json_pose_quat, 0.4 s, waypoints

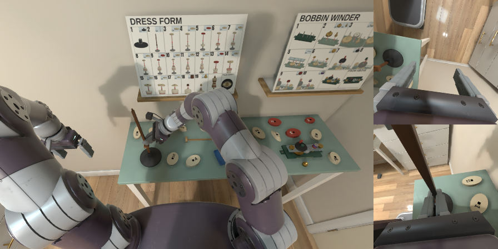R 439 167 156, -4 74 -67, 100 5 -1, 9. L 342 410 229, 0 0 -100, 0 100 0, 94. Base. Camera 19 -1 783, 63 -3 -78, -4 -100 0
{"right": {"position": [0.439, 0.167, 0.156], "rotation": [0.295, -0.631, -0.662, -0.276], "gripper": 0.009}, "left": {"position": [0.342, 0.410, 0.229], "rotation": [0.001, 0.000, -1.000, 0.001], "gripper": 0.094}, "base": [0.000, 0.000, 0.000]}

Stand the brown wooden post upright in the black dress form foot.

{"right": {"position": [0.439, 0.167, 0.149], "gripper": 0.000}, "left": {"rotation": [0.001, 0.000, -1.000, 0.000]}}
